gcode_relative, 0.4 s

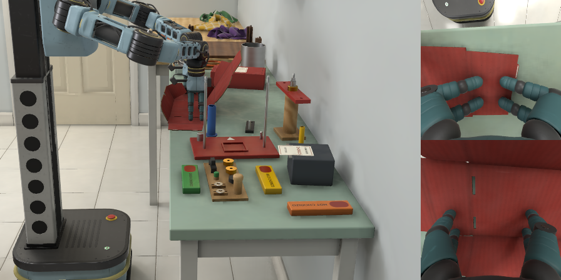R 468 -123 14, 1 0 -100, 3 100 0, 112, tips 20 -66 131, 19 66 131, -19 66 131, -19 -66 131. L 467 156 -6, 1 1 -100, 8 100 1, 22, tips 19 19 107, 19 -19 107, -19 -19 107, -19 19 107. Base. Camera 328 -2090 644, 9 93 -35, 100 -9 2

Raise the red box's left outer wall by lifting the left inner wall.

T1 G91 G1 X6.0 Y3.0 Z0.0 A0.0 B-0.2 C5.5 S100.0
T2 G91 G1 X-21.2 Y0.4 Z-2.5 A0.2 B-0.3 C5.4 S12.1
T2 M100 (thumb) 0.0 -4.4 -3.0
T2 M100 (index) 0.0 5.7 -3.4
T2 M100 (middle) 0.0 6.4 -3.4
T2 M100 (ring) 0.0 -6.7 -3.0
